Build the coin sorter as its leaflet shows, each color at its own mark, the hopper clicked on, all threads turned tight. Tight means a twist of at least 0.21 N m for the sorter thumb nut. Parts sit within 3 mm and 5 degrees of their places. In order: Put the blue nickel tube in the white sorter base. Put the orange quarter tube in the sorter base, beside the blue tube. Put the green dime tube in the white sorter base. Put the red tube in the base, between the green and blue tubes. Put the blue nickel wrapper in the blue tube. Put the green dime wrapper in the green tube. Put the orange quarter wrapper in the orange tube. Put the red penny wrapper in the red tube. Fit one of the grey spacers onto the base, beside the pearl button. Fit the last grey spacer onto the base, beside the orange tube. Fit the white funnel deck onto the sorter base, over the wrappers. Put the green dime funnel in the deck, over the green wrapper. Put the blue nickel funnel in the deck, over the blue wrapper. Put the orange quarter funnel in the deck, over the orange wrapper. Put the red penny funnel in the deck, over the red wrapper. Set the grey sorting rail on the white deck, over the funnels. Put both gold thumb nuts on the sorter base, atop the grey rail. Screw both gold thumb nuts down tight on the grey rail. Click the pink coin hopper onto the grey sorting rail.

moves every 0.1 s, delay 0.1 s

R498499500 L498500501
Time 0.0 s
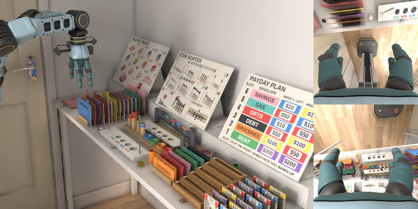C519 R432602617500600500457500590112t519434631i519566631m481566631r481434631e381554560 L413614710500600500543500410112t519566631i519434631m481434631r481566631e349567752

B503498501
B510492503
L500500500 B520484506
B531476510
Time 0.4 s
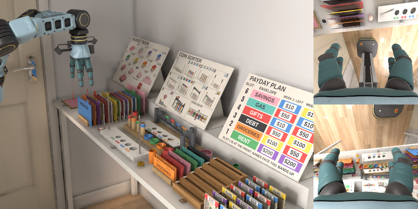C519 R436602617500600500456500590112t519434631i519566631m481566631r481434631e387554559 L415614710500600500544500410112t519566631i519434631m481434631r481566631e353568751

B540469512
R504502499 B547464514
B551460515
B553459516
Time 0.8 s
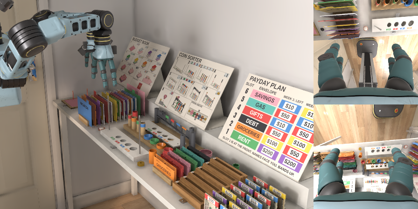C519 R461603617500600500453499588112t519434631i519566631m481566631r481434631e413554558 L438615709500600500547500412112t519566631i519434631m481434631r481566631e372568748

B553459516
B550462516
B545465514
B538470512
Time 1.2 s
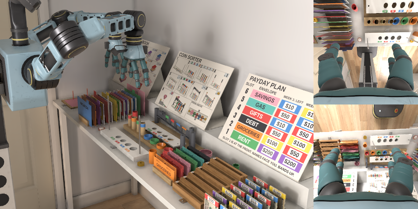C519 R489603618500600500449499586112t519434631i519566631m481566631r481434631e442554557 L461615709500600500551500414112t519566631i519434631m481434631r481566631e393568745

B530477509
B520485506
hold
L495498501
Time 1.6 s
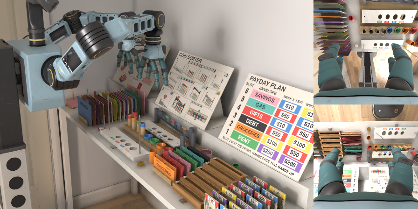C519 R500603619499600500447499585112t519434631i519566631m481566631r481434631e455554557 L471615710499600500553500415112t519566631i519434631m481434631r481566631e402567745

hold
hold
hold
hold
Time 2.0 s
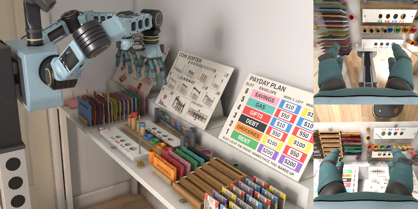C519 R499602619500600500447500585112t519434631i519566631m481566631r481434631e455554557 L469614710500600500553500415112t519566631i519434631m481434631r481566631e402567744

hold
hold
hold
L495497509t500489500i500511500m500511500r500489500
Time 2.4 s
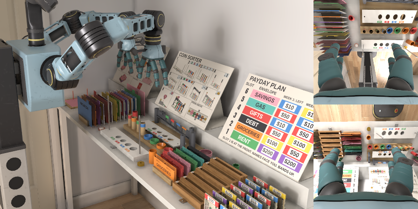C519 R499602619500600500447500585112t519434631i519566631m481566631r481434631e455554557 L470614710500600500553500415112t519566631i519434631m481434631r481566631e402567745

L493498520500501500500t500488500i500512500m500512500r500488500
L488505537t500489500i500511500m500511500r500489500
L483514552500502500500t500489500i500511500m500511500r500489500
R498499501 L479522562500502500500t500489500i500511500m500511500r500489500
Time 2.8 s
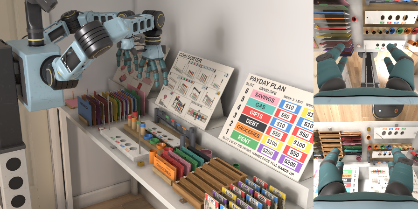C519 R500603619500600501447499585112t519434631i519566631m481566631r481434631e455554557 L467615718500600500552500414088t519551631i519447631m481447631r481553631e397569749

L478527566500503500500t500489500i500511500m500511500r500489500
L478529567t500489500i500510500m500510500r500489500
L478530567500503500500t500489500i500511500m500511500r500489500
L478529567t500489500i500511500m500511500r500489500e468516521
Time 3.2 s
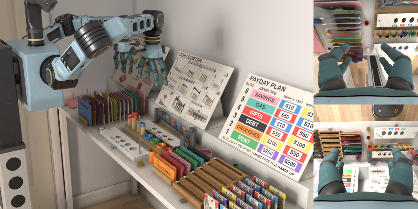C519 R499602620500600501447499585112t519434631i519566631m481566631r481434631e455554557 L461624738500600499549499413061t519537631i519460632m481460632r481540632e387575759

L478529567501503500500t500488500i500511500m500511500r500489500
L478529568501503500500t500488500i500512500m500512500r500488500
L477529567t500494499i500512499m500512499r500488499
L478529567501502500500t500494499i500506499m500506499r500494499
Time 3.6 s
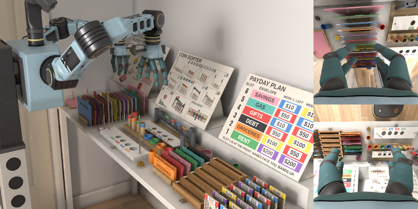C519 R499602619500600501447499585112t519434631i519566631m481566631r481434631e455554557 L455633759500600499547499412034t519524631i519474632m481474632r481526631e378580764

L478530567501502500500t500496500i500506500m500506500r500494500
L478529568501503500500t500497500i500505499m500505499r500495499
L478529567t500487495i500522492m500522492r500478492
L478529567501503500500t500494499i500509498m500509498r500491498
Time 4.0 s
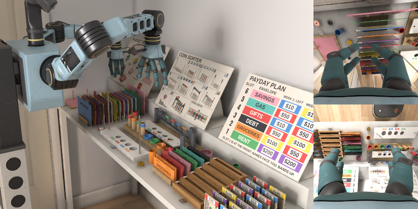C519 R499602620500600500447499585112t519434631i519566631m481566631r481434631e455554557 L448642779500600499544499410018t519517630i519483630m481483630r481516630e372585766

L478531566t500503501i500497501m500497501r500503501
L480537561501502499500t500507503r500510504
L482545554501502499500
L486555542i500497501m500497501e513522499
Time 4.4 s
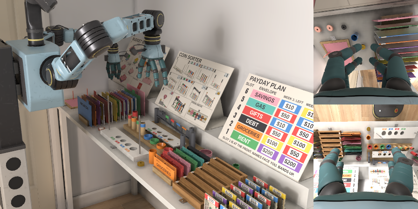C519 R499602620500600500447500585112t519434631i519566631m481566631r481434631e455554557 L442653798500600499542499409021t519519631i519482630m481482630r481518631e372590767

L490562531e517524496
L494557519
L497546510
L498529504
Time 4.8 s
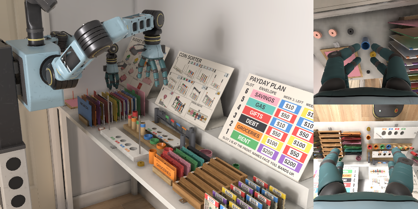C519 R499602620500600500447500585112t519434631i519566631m481566631r481434631e455554557 L439670807500600499541499409023t519519631i519481631m481481631r481519631e377597766

L499515500
hold
hold
L500500499
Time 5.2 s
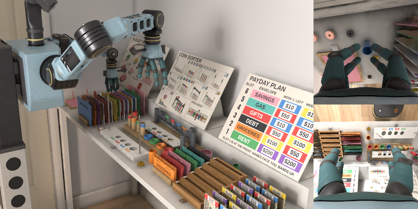C519 R499602620500600500447500585112t519434631i519566631m481566631r481434631e455554557 L439674807501600500541500409023t519519631i519481631m481481631r481520631e377599766

hold
hold
L499508496
L499515494
L499520495
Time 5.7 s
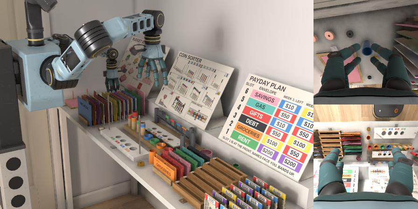C519 R499602620500600500447500585112t519434631i519566631m481566631r481434631e455554557 L439676807501600500541500409023t519519631i519481631m481481631r481520631e377600765

L499520496t500495500i500504501m500504501r500495500
L499515498
Lt500494500i500505500m500505500r500495500
Lt500494500i500506500m500506500r500495500
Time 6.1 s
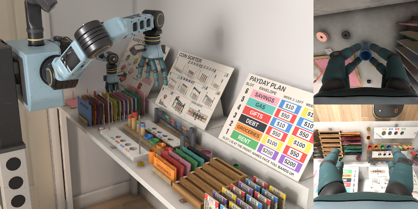C519 R499602620500600500447500585112t519434631i519566631m481566631r481434631e455554557 L439682806500600500541500409014t519514631i519484631m481484631r481515631e378602765

Lt500494500i500506500m500506500r500495500
L499500499t500494500i500506500m500506500r500495500
Lt500494500i500506500m500506500r500495500
Lt500500499i500506500m500500499r500494500
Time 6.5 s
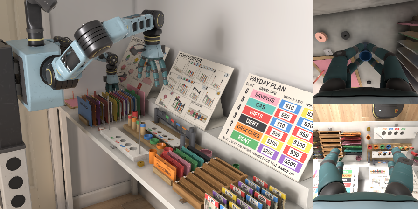C519 R499602620500600500447500585112t519434631i519566631m481566631r481434631e455554557 L439682806501600500541500409002t519508632i519490632m481489632r481511632e378602765

Lt500501499i500506499r500494499
Lt500494498i500507497m500508497r500494497
Lt500489496i500511494m500515494r500489494
Lt500486494i500516491m500520491r500484491
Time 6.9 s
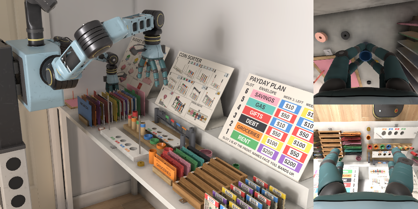C519 R499602620500600500447500585112t519434631i519566631m481566631r481434631e455554557 L439682806501600500541500409000t519507631i519492632m481491631r481508631e378602765

L499498500i500517491
L499493500m500516492
L499488499t499491496
L499489499t499494497i500511494m500511495r500490495
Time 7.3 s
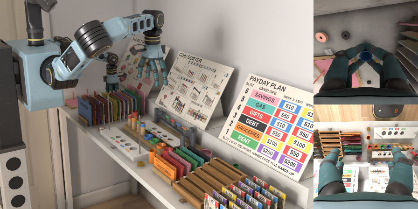C519 R499602620500600500447500585112t519434631i519566631m481566631r481434631e455554557 L439681806501600500541500409000t520504630i519493631m481493630r481507631e378602765

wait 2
Li500511495
hold
L499499499
L499496499
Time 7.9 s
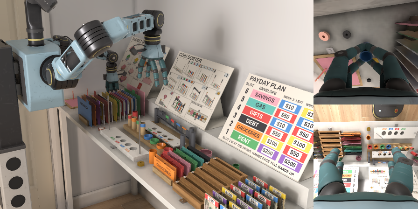C519 R499602620500600500447500585112t519434631i519566631m481566631r481434631e455554557 L439679806501600500541500409000t520505630i519493631m481493630r481508631e378601765

L499484499
L499468499
L499449499
L499435499
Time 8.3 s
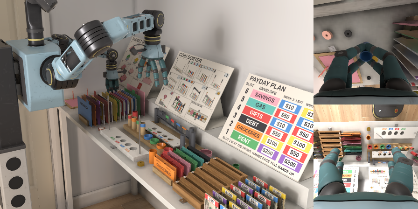C519 R499602620500600500447500585112t519434631i519566631m481566631r481434631e455554557 L439672806501600500541500409000t520505630i519493631m481493630r481508631e375598766

L499426499t499493497i500513494m500512494r500488494
L499425499t499492496i500514493m500514493r500486493
L498435499t499491495i500516492m500515492r500485492
L499449499t499491496
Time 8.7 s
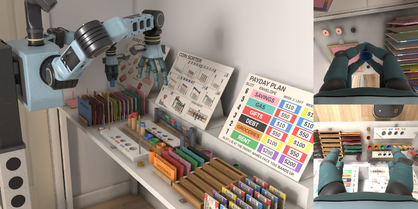C519 R499602620500600500447500585112t519434631i519566631m481566631r481434631e455554557 L439650806501600500541500409000t520504630i519493631m481493630r481508630e372590767

L498468499r500485493
Lm500515493
Lt499492497i500513494m500513494r500488494
Lt499494497i500511495m500510495r500490495
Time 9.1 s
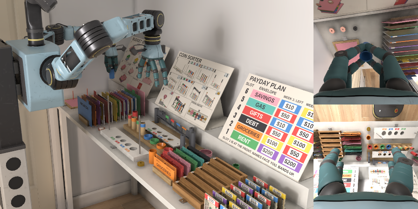C519 R499602620500600500447500585112t519434631i519566631m481566631r481434631e455554557 L439643806501600500542500409000t520504630i519493631m481493630r481508630e372587767

hold
Lt499494497
hold
hold
L499499499
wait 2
B501496500
B502486500
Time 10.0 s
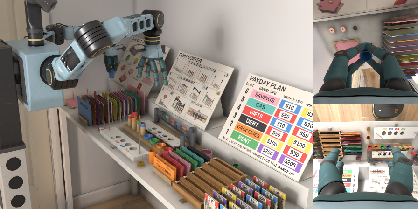C519 R499602620500600500447500585112t519434631i519566631m481566631r481434631e455554557 L439642806501600500541500409000t520505630i519493631m481493630r481508630e373587766

B504471500
B506457500
L503496493501501501500 B508447500
B508443500
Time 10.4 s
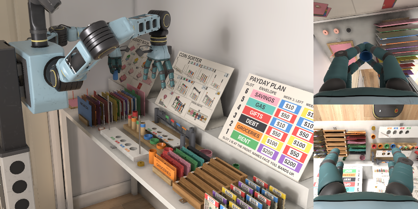C519 R510602607500600500447500585112t519434631i519566631m481566631r481434631e466555544 L449642793501600500541500409000t520505630i519493631m481493630r481508630e383587754

B508443500
B507448501
B506458501
B504473500
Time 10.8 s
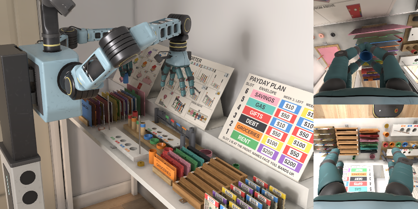C519 R524603590500600501447499585112t519434631i519566631m481566631r481434631e479554528 L463642776500600500541500409000t520505630i519493631m481493630r481508630e396587738

B502488499
hold
hold
hold
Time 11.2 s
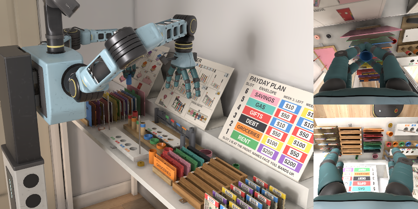C519 R525602589500600500447500585112t519434631i519566631m481566631r481434631e481554526 L465642775500600500541500409000t520505630i519493631m481493630r481508630e398587735

hold
hold
hold
hold
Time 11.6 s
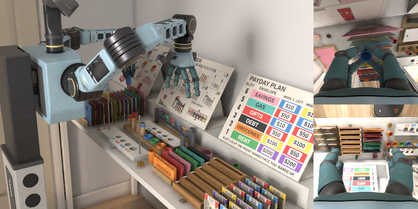C519 R526603588500600500447499585112t519434631i519566631m481566631r481434631e481554526 L465642774500600500541500409000t520505630i519493631m481493630r481508630e399587735

hold
hold
hold
hold
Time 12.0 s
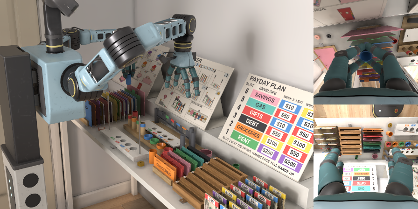C519 R525602588500600500447500585112t519434631i519566631m481566631r481434631e481554526 L465642775500600500541500409000t520505630i519493631m481493630r481508630e399587735

L500495489
L500491477
L501492458
L501495443
